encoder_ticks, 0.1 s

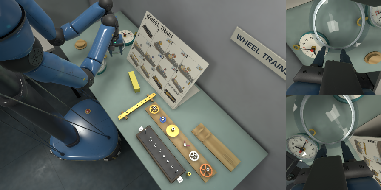R joints -40 17 92 0 -110 -34, 424 73 78, -1 -2 -100, 96 -28 0, 50. L joints 0 6 107 0 -112 -106, 464 215 81, 1 0 -100, -96 27 -1, 50. Torso joints 758. Base. Camera 209 -672 955, 22 42 -88, 88 -48 -1
1591,2240,3092,2044,800,1666,50,2045,2118,3263,2046,769,846,50,758,0,0,2048

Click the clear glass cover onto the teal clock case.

1590,2326,2967,2049,849,1667,50,2094,2179,3187,2048,781,795,50,758,0,0,2048
